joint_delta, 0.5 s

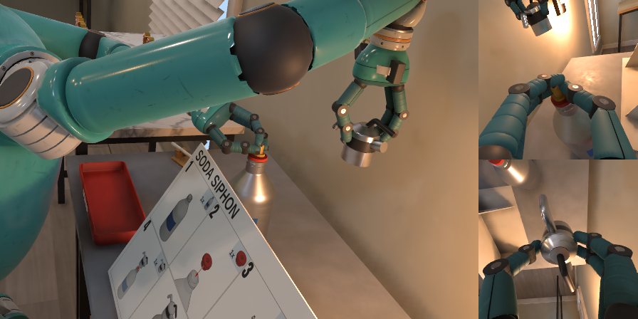R joints -26 125 56 74 -65 100 -145, 459 -485 335, -1 -1 -100, 89 -46 0, 42, tips 0 -30 145, 12 28 146, -12 29 147. L joints 93 21 -69 100 -147 23 -74, 418 -303 242, 16 -96 -21, -91 -6 -41, 0, tips 0 9 144, 12 1 143, -12 -13 148. Torso joints 422. Base. Camera -243 -840 646, 67 58 -46, 70 -70 15

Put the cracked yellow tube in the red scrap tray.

R500500500500500501500485t500527490i500478493m500477494 L546515503515525512493500t500487493i500503499m500520491
